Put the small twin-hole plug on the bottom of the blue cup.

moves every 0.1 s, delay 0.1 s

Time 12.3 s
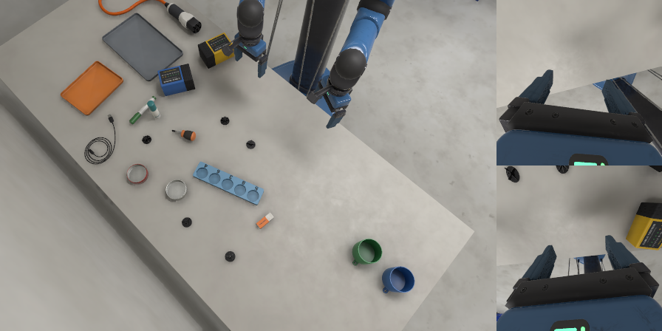C570 R498744431500600497426502567094e505700511 L556735382492600497467500594094e593700453

hold
B500499502
B499498508
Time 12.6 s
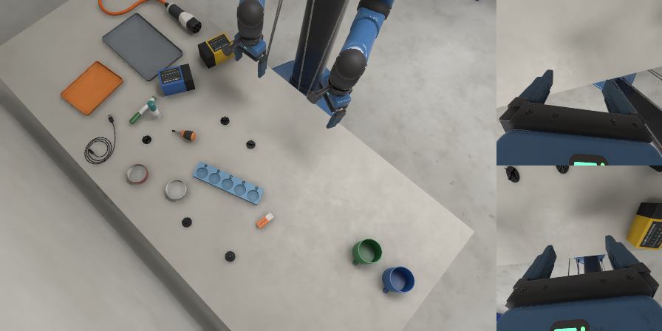C570 R498744431500600497426502567094e505700511 L556735382492600497466500594094e593700453

B498496517
B498493525
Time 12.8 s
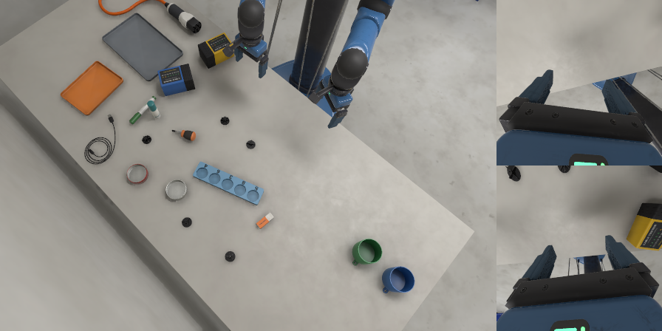C570 R500744430500600497424502565094e505700511 L559735382492600497464500593094e594700454

B498491533
B497489541
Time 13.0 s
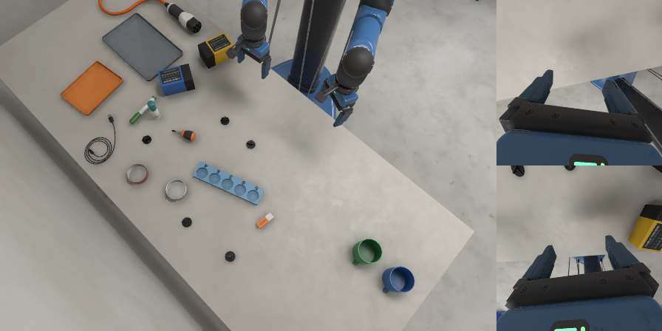C570 R503744428500600497420502560094e503700509 L565735384492600496458500591094e595700457

B496487548
B495486554
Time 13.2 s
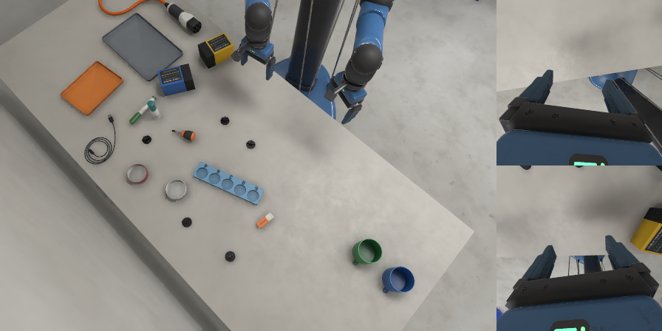C570 R506744427501600497417502556094e501700507 L570735387493600496453500588094e596700462

B495484560
B495482566
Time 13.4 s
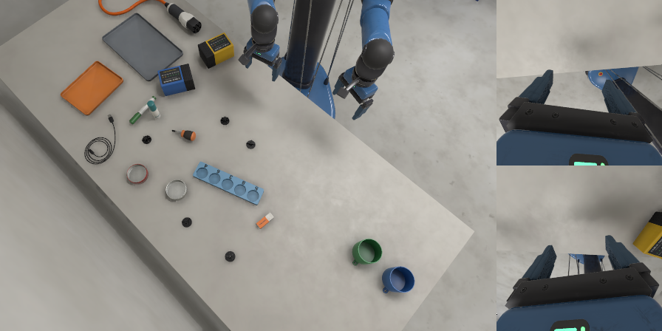C570 R511744425501600497412502548094e499700505 L579735391493600495445500584094e598700469

B495481571
B494480574
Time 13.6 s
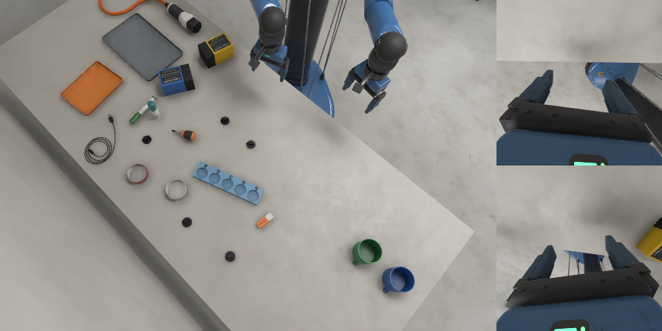C570 R519744423501600497406502535094e496700501 L591735398494600494434500575094e599700476

B494479577
B494479580
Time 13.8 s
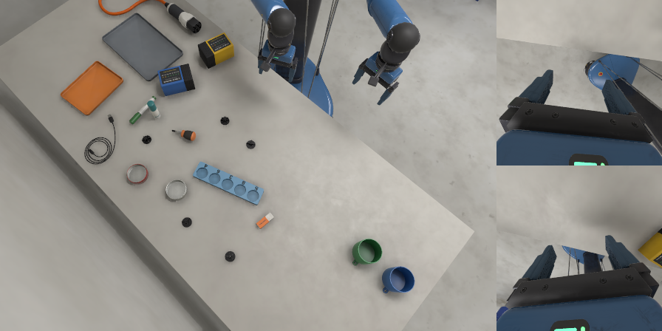C570 R526744422501600497403502524094e494700497 L600735407494600493426500567094e599700484

B495479581
B494478581
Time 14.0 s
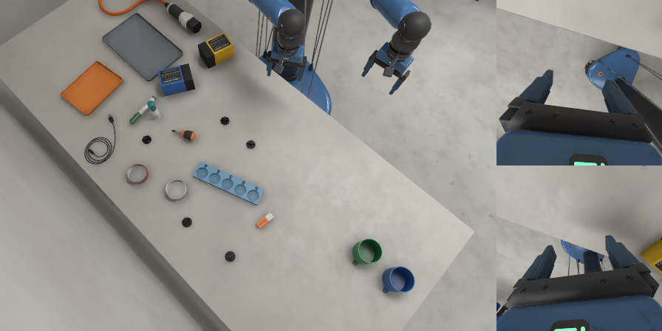C570 R531744422502600498401502515094e493700492 L607735413495600493420500559094e598700493

B494478581
B494479580
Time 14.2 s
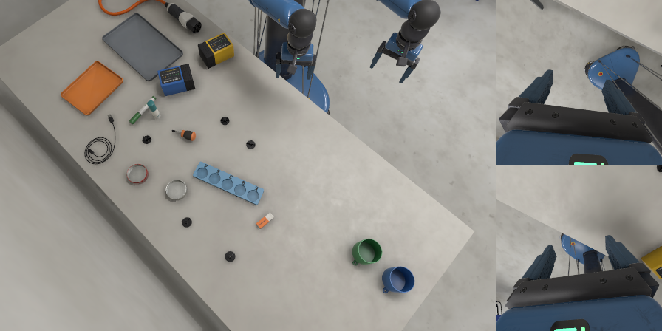C570 R541744423502600498400502499094e491700488 L617735426496600492411500546094e596700501

B495479577
B495480574
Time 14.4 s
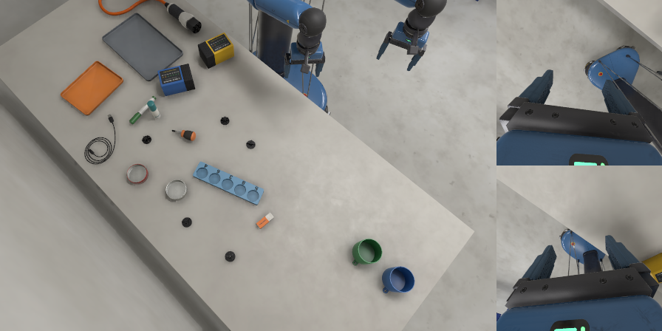C570 R547744425502600498401502487094e491700483 L622735437497600492406500535094e593700509

B495481570
B495483566
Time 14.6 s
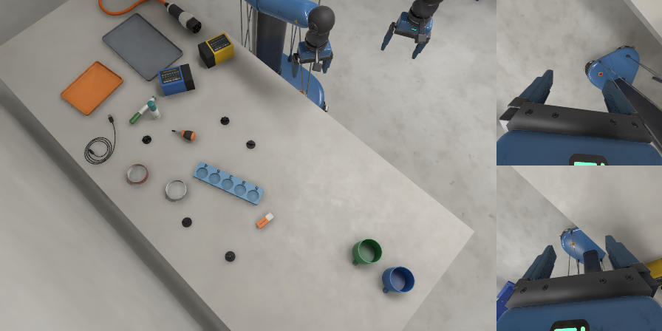C570 R552744426502600498402502479094e491700479 L626735444498600492404500528094e590700516

B495484561
B495486554
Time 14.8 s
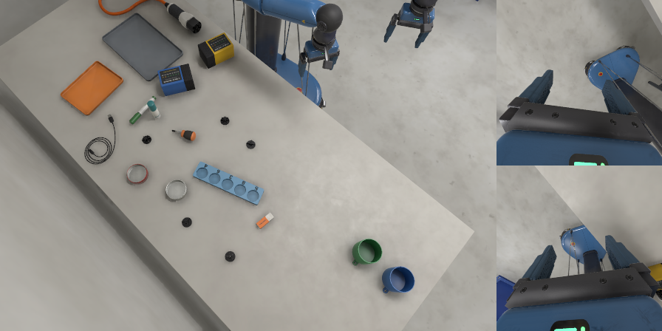C570 R558744429503600499405502468094e491700475 L629735456499600491401500516094e586700521

B496487547
B497489541
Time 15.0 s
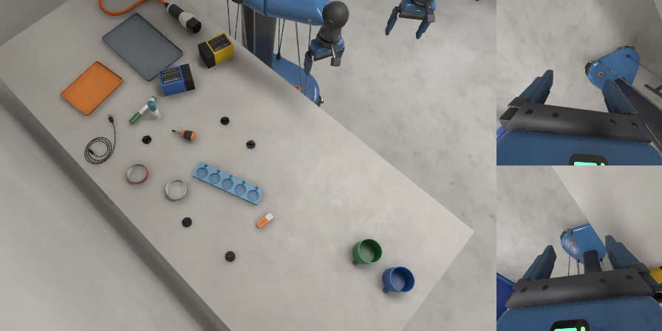C570 R561744431503600499408502462094e492700472 L631735463499600491400500510094e583700525

B497491533
B498494525
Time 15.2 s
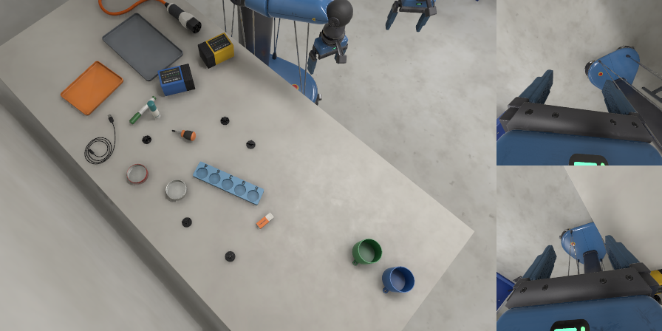C570 R563744433503600499409502458094e492700470 L631735467500600491400500506094e580700528

B499496517
B499498509
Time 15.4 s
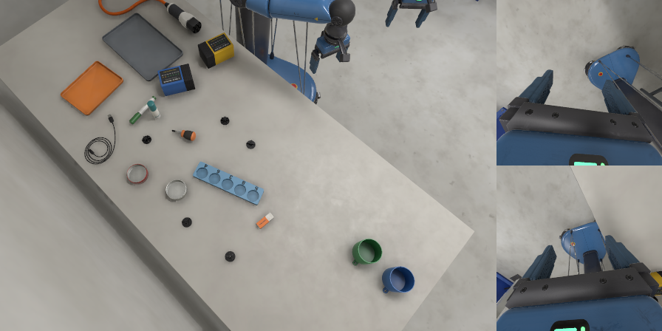C570 R565744433503600499410502455094e493700469 L632735470500600491400500503094e579700530

hold
hold
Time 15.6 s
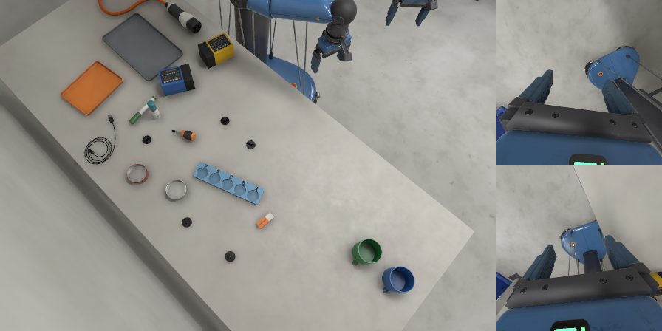C570 R565744434503600499411502455094e493700469 L632735470500600491400500502094e579700530

hold
R496499487499505500460
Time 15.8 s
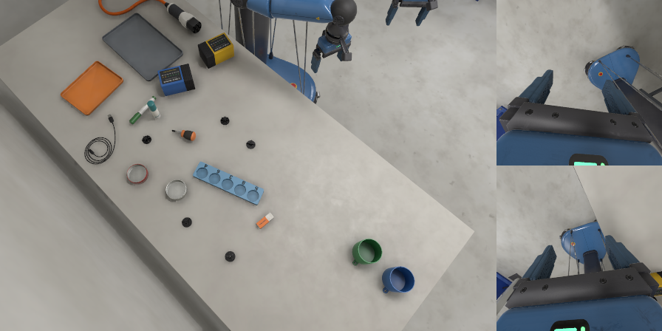C570 R565744433503600499410502456094e493700469 L632735470500600491400500502094e579700530

R492497472499510501460
R489495460498515501460
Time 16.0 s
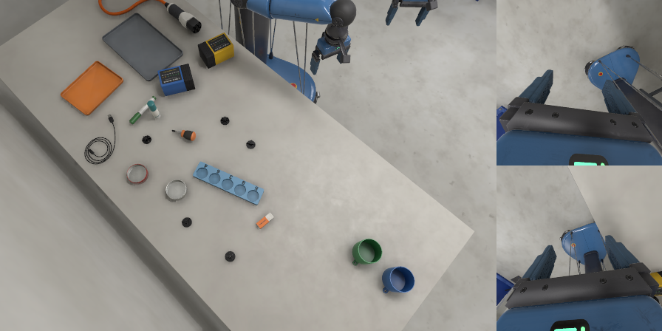C570 R563744428502600498408501462094e494700468 L632735470500600491400500502094e579700530

R486495451497518501500
R482495445497520501460
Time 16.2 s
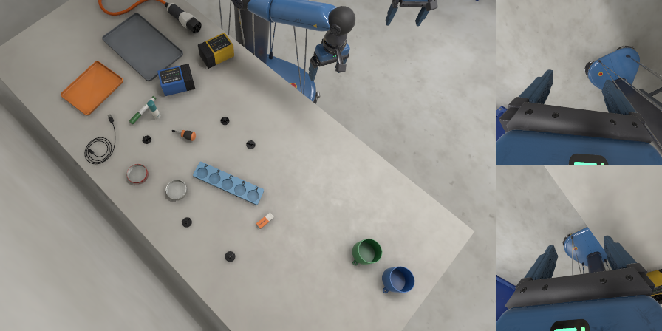C570 R559742414501600496402500479067e496700465 L632735470500600491400500502094e579700530

R480493442496522501460
R477492442496523502460
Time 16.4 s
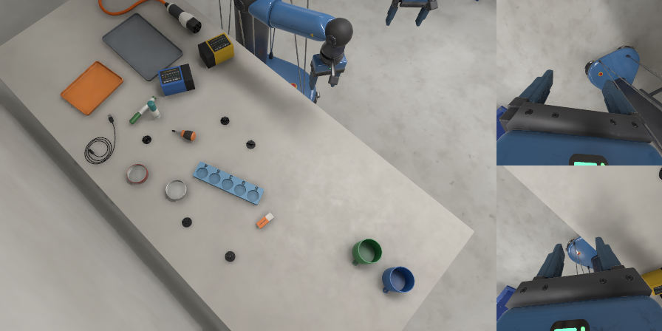C570 R556741405500600494400499491054e498699461 L632735470500600491400500502094e579700530

R474492442496523502500
R470491444496522502500
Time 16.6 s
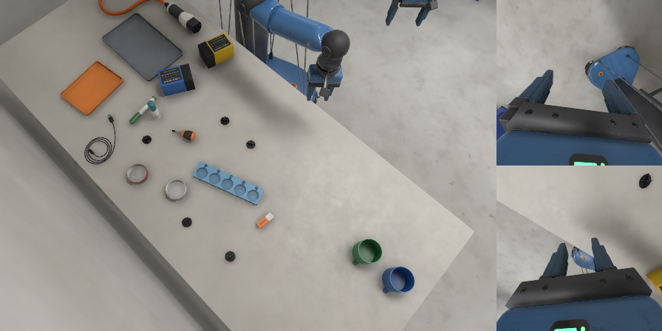C570 R550739392497600492400498509031e501698456 L632735470500600491400500502094e579700530

R467490446496522502500
R464490449496522502500
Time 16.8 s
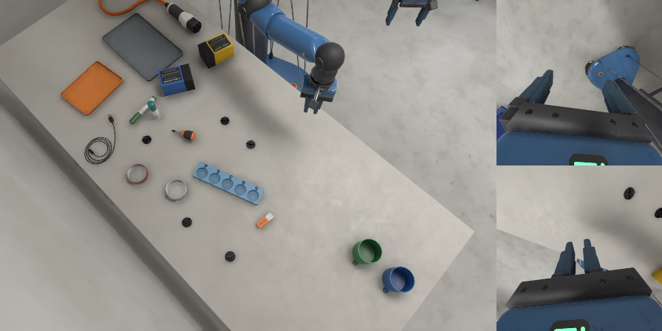C570 R543737380494599490403497526020e502696450 L632735470500600491400500502094e579700530

R460490451496521502500
R457489454497520502500
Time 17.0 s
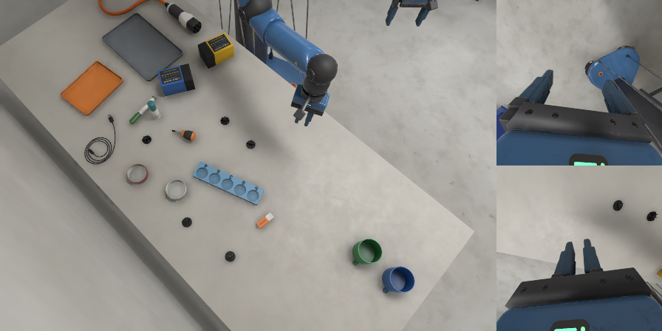C570 R534735369491599489409497541020e502695444 L632735470500600491400500502094e579700530

R454488457497520503500
R451488461497520503500
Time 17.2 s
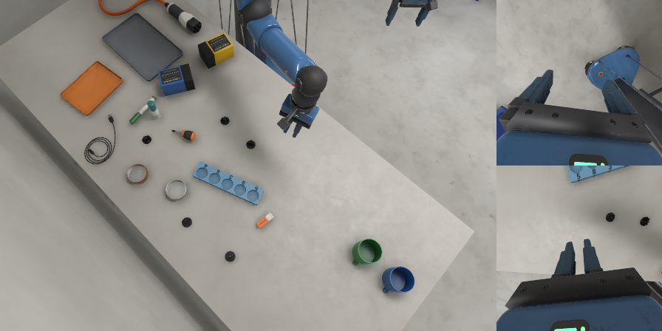C570 R521732358487599489418496558020e501693438 L632735470500600491400500502094e579700530

R450487464497520502500
R447486467497519502500
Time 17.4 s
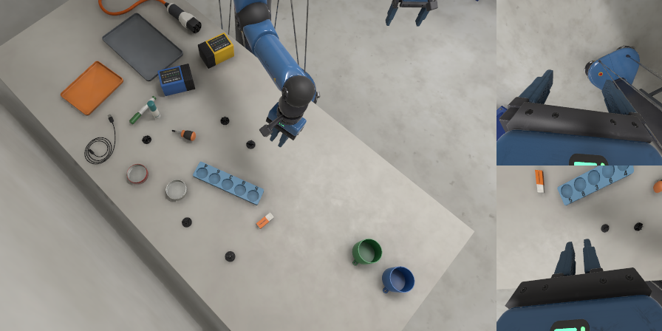C570 R513730352485598489426496567020e499690433 L632735470500600491400500502094e579700530

R445486471497519503500
R444486476497519503500
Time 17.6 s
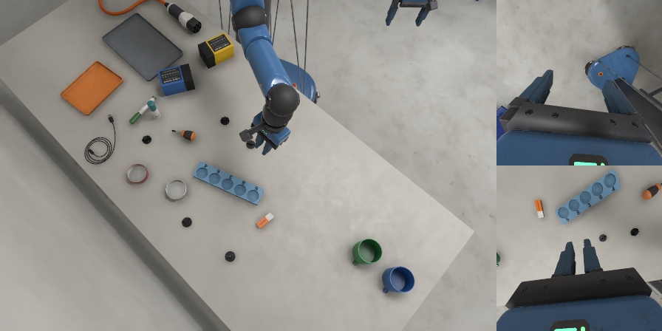C570 R497727344481598490439496579020e496688427 L632735470500600491400500502094e579700530

R442486479497519503500
R441485482498518503500
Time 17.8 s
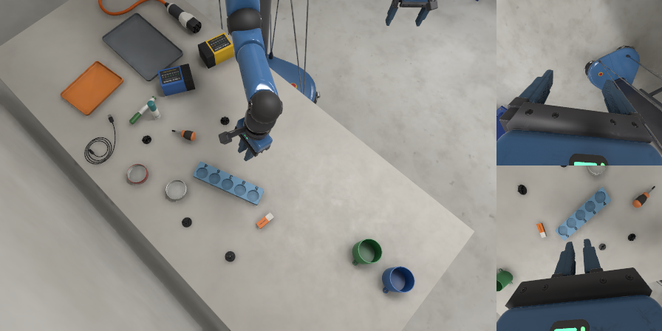C570 R488724340478597491448497586020e492686423 L632735470500600491400500502094e579700530

R441485486498517503500
R440485489498517503500
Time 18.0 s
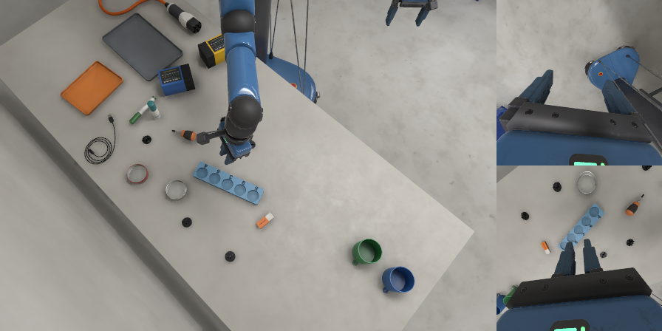C570 R471720337475597493463497593020e488683419 L632735470500600491400500502094e579700530

R439485492498517503500
R439484495498517503500
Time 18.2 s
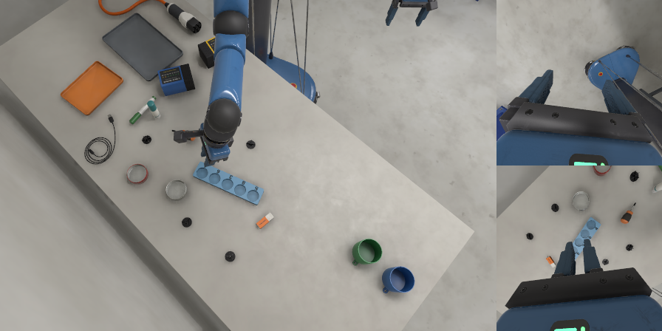C570 R461718335473596495473497596020e483681416 L632735470500600491400500502094e579700530

R439484498498517503500
R439483502498517503500
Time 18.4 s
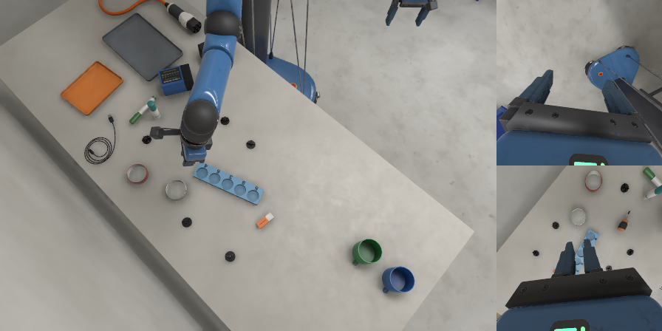C570 R447714335470595497486498599020e477678413 L632735470500600491400500502094e579700530

R440483505498517503500
R440483509498517503500
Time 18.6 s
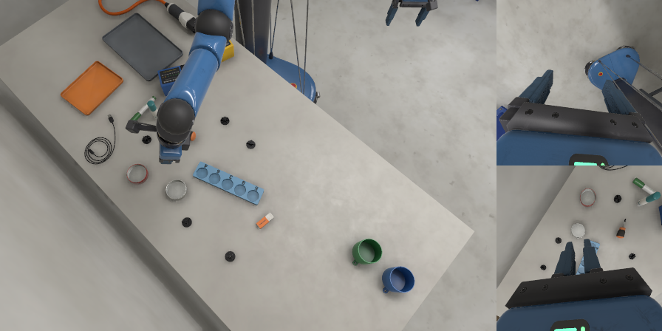C570 R431710336468595501502500600020e471675411 L632735470500600491400500502094e579700530

R440483512499516503500
R441483515499516503500
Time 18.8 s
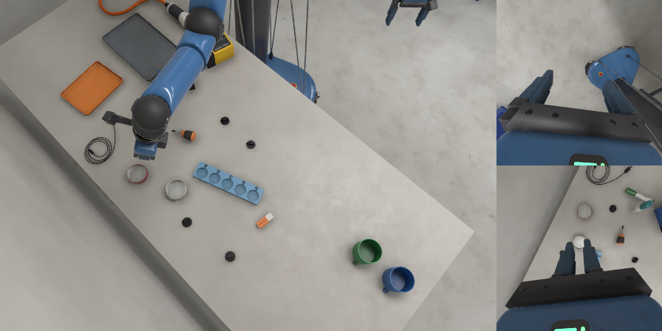C570 R421707338467594503511501599020e465672410 L632735470500600491400500502094e579700530

R443483518499516504500
R444482522499516504500
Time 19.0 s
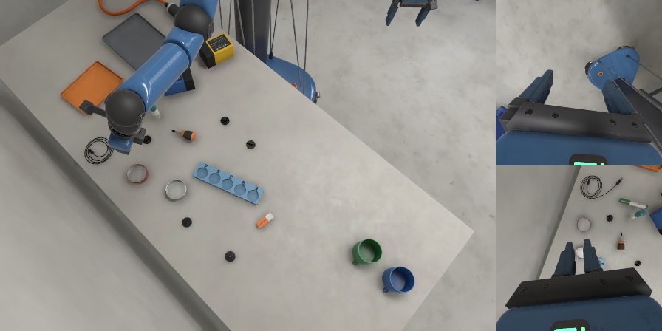C570 R405702343464593508527502596020e459669409 L632735470500600491400500502094e579700530

R444482524499515503500
R445482526499515503500
